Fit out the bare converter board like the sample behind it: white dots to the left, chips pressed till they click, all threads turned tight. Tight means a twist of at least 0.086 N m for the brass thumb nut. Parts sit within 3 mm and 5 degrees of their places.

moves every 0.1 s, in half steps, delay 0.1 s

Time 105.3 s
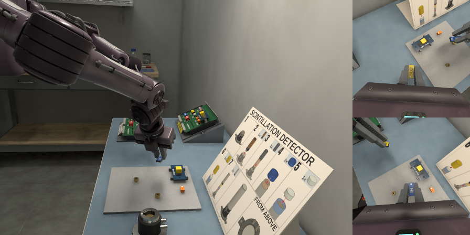C519 R486603464517586548594500466014e445511369 L481603505543586474447500415013e401518575

B509562482
B509565481
B509567480
B510567480
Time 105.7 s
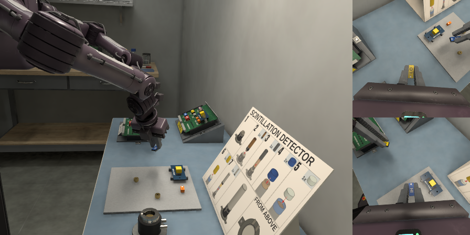C519 R482603485520586547592500461014e435511392 L479603526541586471442500418013e403518601

B510566481
B509565481
B509563481
B509559482
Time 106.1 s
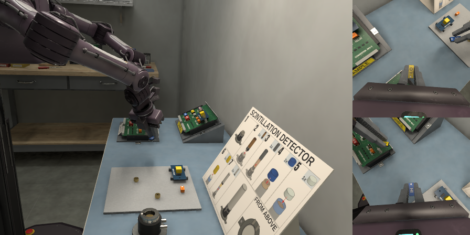C519 R478603506523586545590500456014e426511416 L478603548540586469438500422013e406518626

B508555484
B507551485
B506545487
B505538489
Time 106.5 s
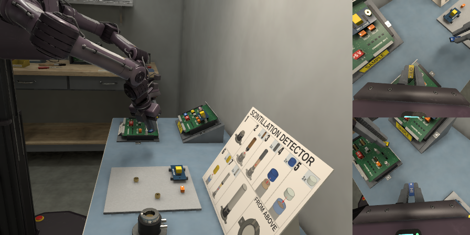C519 R476603524525586544587500451014e420511436 L478603565538586467434500425013e410518647

B504531491
B503524493
B502517495
B501509497
